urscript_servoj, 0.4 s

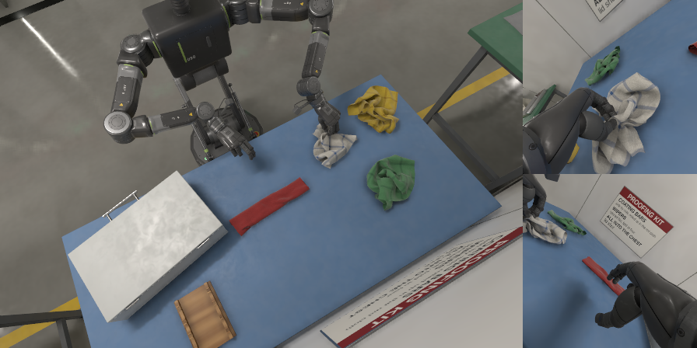R joints 87 34 -100 117 17 -62 86, 519 -22 952, 40 15 -91, 85 32 42, 70, tips 15 5 124, 24 89 125, 6 90 125, -10 40 66, -22 39 60. L joints 100 55 -115 99 43 -59 88, 577 338 905, 13 5 -99, -91 -38 -14, 0, tips 17 -44 122, 23 -58 125, 6 -58 124, -10 -43 56, -22 -42 51. Torso joints 288. Base. Camera 1054 -152 2019, -36 12 -92, 46 88 -6
servoj([1.5238, 0.6002, -1.7433, 2.0356, 0.2965, -1.0803, 1.4972]) # right
rq_move(70) # right
set_thumb([0.015, 0.005, 0.124]) # right
set_index([0.024, 0.089, 0.125]) # right
set_middle([0.006, 0.090, 0.125]) # right
set_ring([-0.010, 0.040, 0.066]) # right
set_little([-0.022, 0.039, 0.060]) # right
servoj([1.7467, 0.9541, -2.0154, 1.7233, 0.7454, -1.0284, 1.5282]) # left
rq_move(255) # left
set_thumb([0.017, -0.044, 0.122]) # left
set_index([0.023, -0.058, 0.125]) # left
set_middle([0.006, -0.058, 0.124]) # left
set_ring([-0.010, -0.043, 0.056]) # left
set_little([-0.022, -0.042, 0.051]) # left
set_torso([0.288])
set_base([0.000, 0.000, 0.0000])

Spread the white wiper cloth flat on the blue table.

servoj([1.5247, 0.6005, -1.7428, 2.0360, 0.2972, -1.0807, 1.4968]) # right
set_thumb([0.015, 0.004, 0.124]) # right
set_little([-0.021, 0.039, 0.060]) # right
servoj([1.7897, 0.9642, -2.0046, 1.7374, 0.7914, -1.0555, 1.4874]) # left
set_thumb([0.019, -0.064, 0.112]) # left
set_index([0.022, -0.045, 0.120]) # left
set_middle([0.005, -0.046, 0.119]) # left
set_ring([-0.011, -0.042, 0.056]) # left
